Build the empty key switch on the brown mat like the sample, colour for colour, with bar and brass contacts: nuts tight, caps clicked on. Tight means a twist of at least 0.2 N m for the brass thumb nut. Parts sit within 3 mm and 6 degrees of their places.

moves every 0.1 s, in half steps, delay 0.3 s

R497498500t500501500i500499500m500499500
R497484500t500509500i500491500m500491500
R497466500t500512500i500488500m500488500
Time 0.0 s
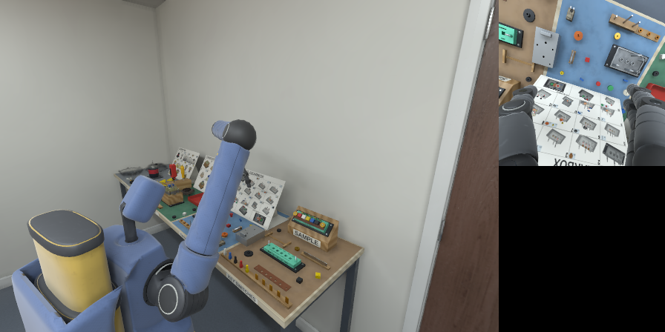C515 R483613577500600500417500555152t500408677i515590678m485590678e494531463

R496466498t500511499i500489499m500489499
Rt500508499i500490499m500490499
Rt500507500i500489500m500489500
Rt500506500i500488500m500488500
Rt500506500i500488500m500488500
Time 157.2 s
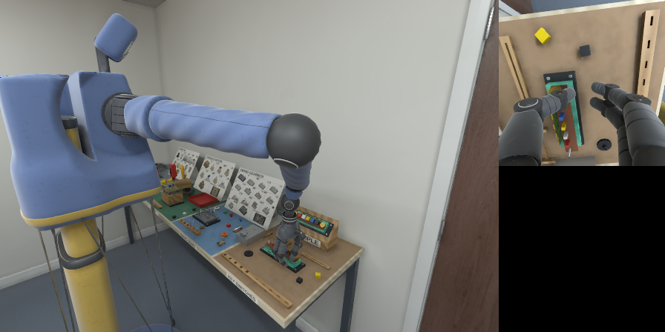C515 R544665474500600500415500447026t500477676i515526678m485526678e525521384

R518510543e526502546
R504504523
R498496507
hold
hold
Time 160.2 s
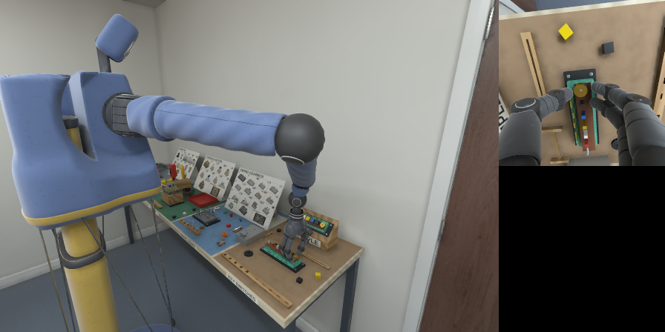C515 R553666481500600500415499447031t500473676i515526678m485526678e529521392

R495500473
R485498473t500506499
R475498480
R467498489t500507499
R464496502t500508498
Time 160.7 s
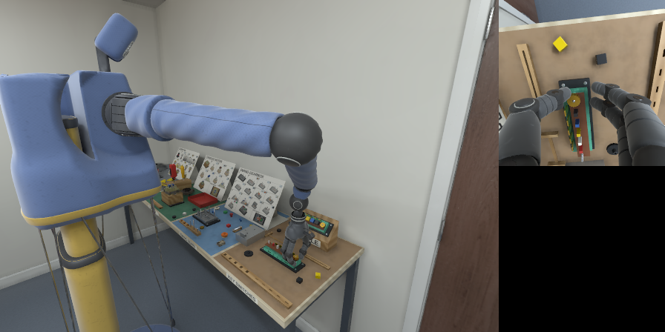C515 R553665475500600500415500447034t500469677i515526678m485526678e527521387

R466494513t500506499
R467492520t500504499
R470490523t500503499
R495478528
R523466536t500507498
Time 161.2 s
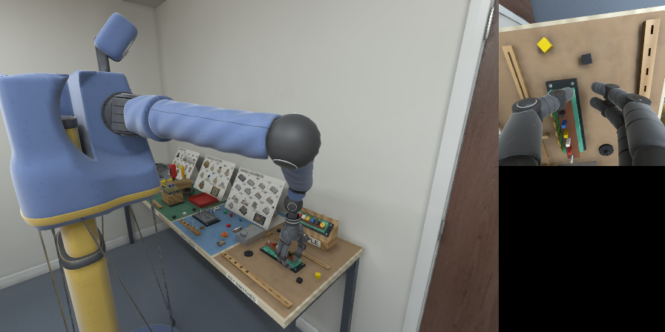C515 R547666471501600498414500449032t500471677i515526678m485526678e524521383

R536480548e520496533
R529508549t500497501e528502548
R518520530t500496501
R507516502t500496501
R497506484
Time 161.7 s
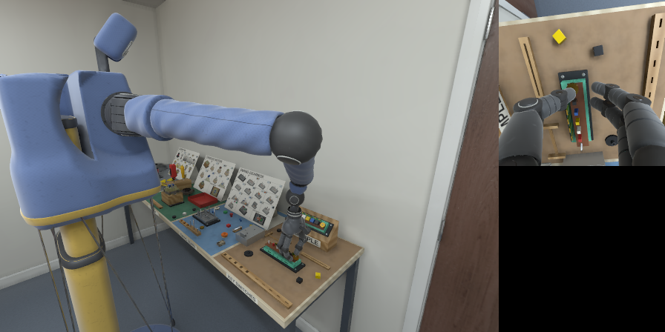C515 R551662480500600499415500447026t500477676i515526678m485526678e527520388

R493498480
R496496477
R499496474
R495498473t500505499
R485498473
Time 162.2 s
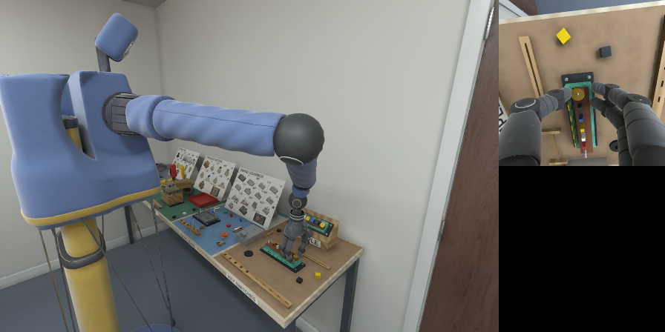C515 R553665479500600500415500447033t500470677i515526678m485526678e529521391

R475498480t500506498
R468496488t500507498
R464496502t500508498
R466496513
R469494519
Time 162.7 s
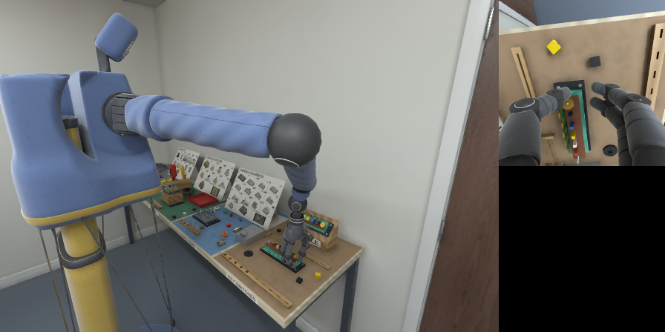C515 R551666472500600500415500447034t500469677i515526678m485526678e525521385

R475492511t500499500
R495496485t500497501
R518500466t500496501
R549502487
R565500521e523502536
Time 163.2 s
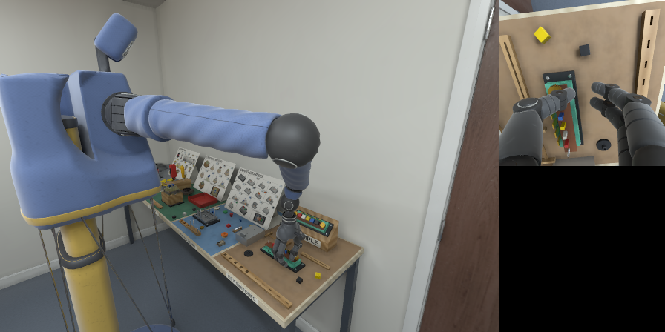C515 R544665474500600500415500447027t500477676i515526678m485526678e525521384

R538498536e524500537
R501496528e513502521
R477496507
R471496488
R470496481
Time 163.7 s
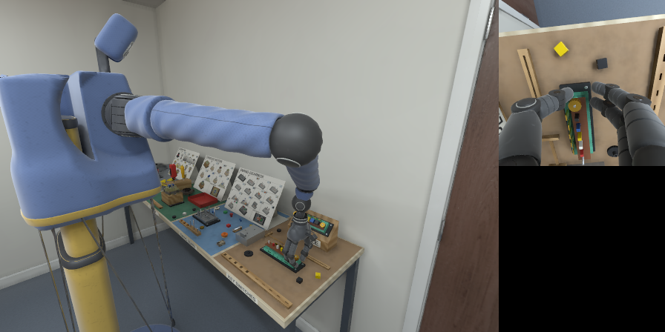C515 R555666475499600500415499447030t500473676i515526678m485526678e526521387

R473498481t500506499
R489498484t500509498
R507498489t500509498
R525498505
R530498519t500499500
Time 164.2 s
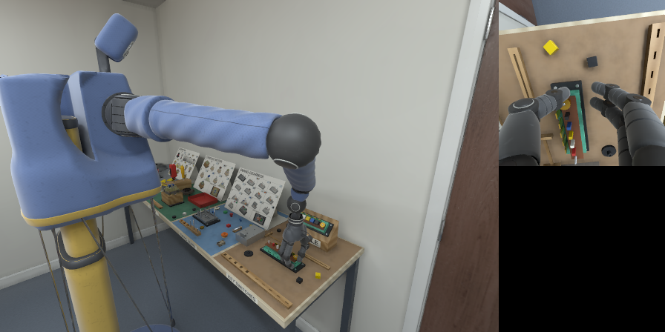C515 R550666471500600500415500448034t500470677i515526678m485526678e525521384

R512496526
R490496522e511498519
R477496507
R474496491
R472496482t500502500
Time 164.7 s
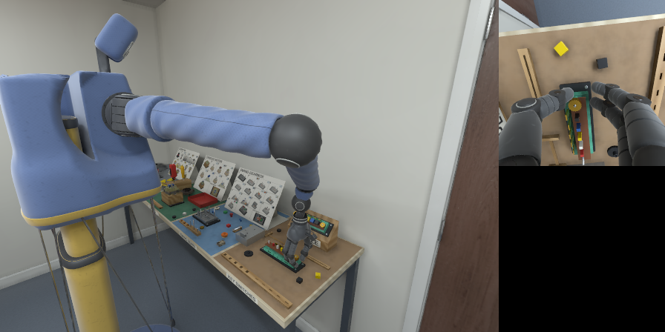C515 R554666475500600500415499447030t500473676i515526678m485526678e527521388

R472498482t500506499
R477498491t500509498
Rt500510498
Rt500506499
hold
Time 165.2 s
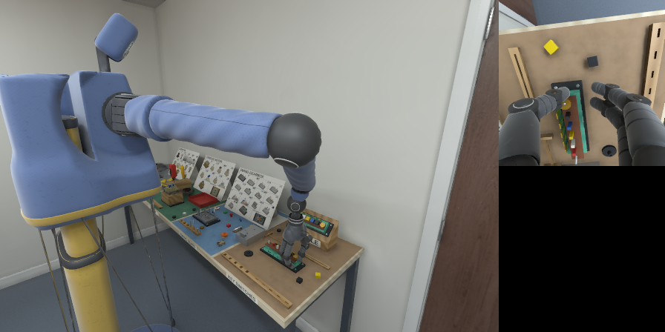C515 R550666471500600500415500448035t500468678i515526678m485526678e525521384

hold
Rt500500499
R500498497t500499500
R509498489t500498500
R520498493t500497501
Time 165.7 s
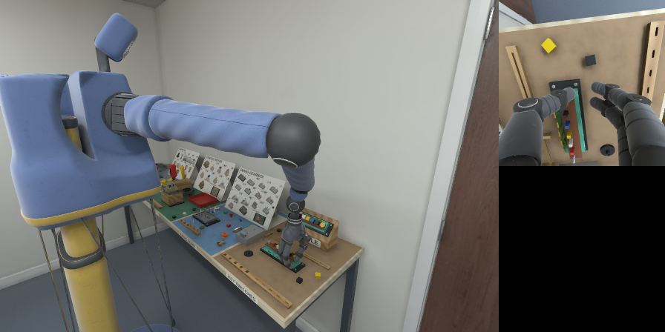C515 R549666472500600500415500447027t500477676i515526678m485526678e525521384

R530498511
R521498524t500498501
R499496527
R483496517
R475496498
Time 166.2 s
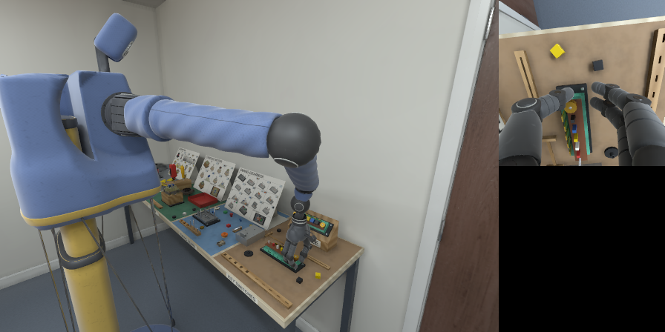C515 R555666473500600500415500447029t500474676i515526678m485526678e525521385

R474496485
R472496482
R480498483t500508498
R494498484t500510497
R515496495t500508498
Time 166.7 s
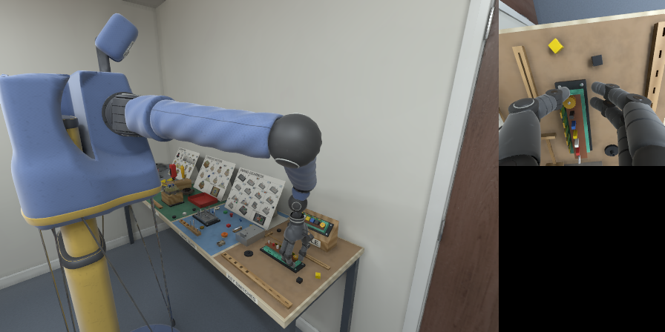C515 R552666473500600500415500448037t500466678i515526678m485526678e526521385

R530496514t500502499e514500522
R522498523t500498501e516498525
R502498524e513500521
R483498514
R475496498
